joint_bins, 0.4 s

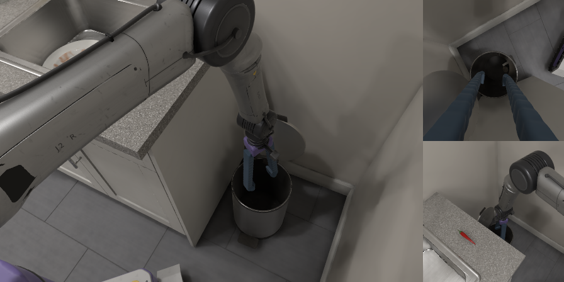R joints 60 85 80 -1 8 -71, 418 -664 414, 5 -10 -99, -22 97 -11, 76. Torso joints 210. Camera -111 -397 1525, 56 -10 -82, -29 -95 -8

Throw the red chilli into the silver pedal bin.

125 96 154 132 141 154 85 128
